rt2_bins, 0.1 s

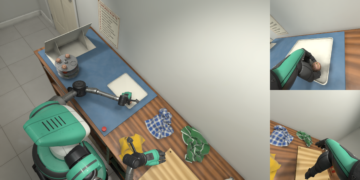R 378 -387 304, 21 -11 -97, 88 -41 24, 96, tips 15 -12 123, 21 106 124, 4 106 125, -13 107 122, -28 104 102. L 616 40 39, 14 -16 -98, -76 -65 0, 20, tips 15 -21 124, 16 -69 125, 7 -44 72, -10 -40 64, -21 -39 58. Base. Camera 67 -382 1354, 42 31 -85, 74 -66 13

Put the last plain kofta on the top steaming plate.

0 128 128 128 128 128 128 0 128 128 128 128 128 128 128 128 128 128 128 128 128 128 128 128 128 128 128 128 128 242 128 128 128 128 128 128 128 128 127 128 128 127 128 127 127 128 128 128
